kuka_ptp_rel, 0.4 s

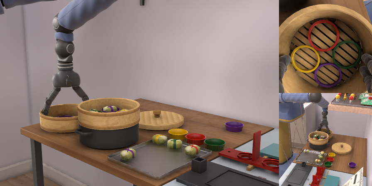R joints 102 20 -116 126 -66 -3 34, 546 -13 54, 0 0 -100, -93 37 0, 152, tips 0 -90 176, 15 91 177, -15 91 177. Torso joints 669. Base. Camera -119 -1376 471, 59 78 -22, 80 -60 -1

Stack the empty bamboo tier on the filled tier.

PTP_REL {A1 1.03, A2 0.31, A3 0.87, A4 0.52, A5 -0.53, A6 1.29, A7 0.21}
GRIP(152.2)
SET_thumb({thumb_x 0.0, thumb_y -5.3, thumb_z -3.5})
SET_index({index_x 0.0, index_y 6.4, index_z -3.3})
SET_middle({middle_x 0.0, middle_y 5.9, middle_z -2.9})
